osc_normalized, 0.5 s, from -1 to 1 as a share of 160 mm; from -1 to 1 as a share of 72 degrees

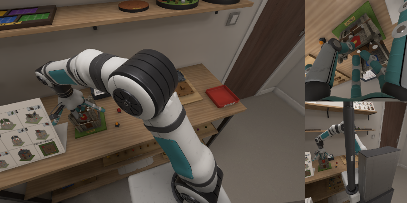R 509 380 165, 9 1 -100, 99 4 9, 19, tips 0 -17 146, 109 -35 133, 10 14 146, -10 14 146, -109 -35 133. Base. Head -18 49. Camera 16 165 716, 62 -20 -76, -30 -95 0

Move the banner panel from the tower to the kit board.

[0.004, -0.003, -0.142, 0.000, 0.000, 0.000, 0.89, 0.000, 0.026, 0.000, 0.000, 0.000, 0.000, -0.020, -0.026, -0.001, 0.017, -0.023, -0.002, 0.000, 0.000, 0.000, 0.000, 0.000, 0.000, 0.000, 0.000]
